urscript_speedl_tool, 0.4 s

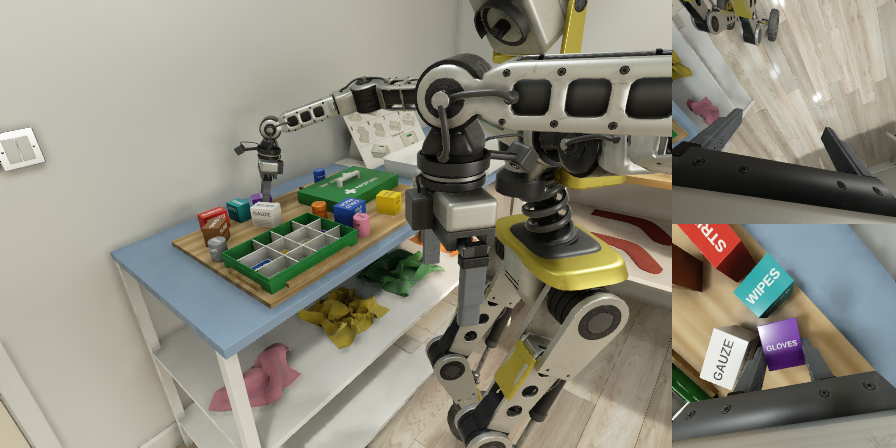R -256 448 1142, -23 97 -6, -24 0 97, 47. L 105 272 386, 0 100 0, 10 0 -100, 110. Base. Camera 519, -4 44 90, 100 9 0

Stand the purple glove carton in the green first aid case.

speedl(in_tool([0.027, -0.019, -0.155, -0.01, 0.00, 0.06]), a=5) # right
rq_move(151) # right
speedl(in_tool([0.000, 0.000, 0.000, 0.00, 0.00, 0.00]), a=5) # left
rq_move(0) # left
set_base([0.000, 0.000, 0.000])
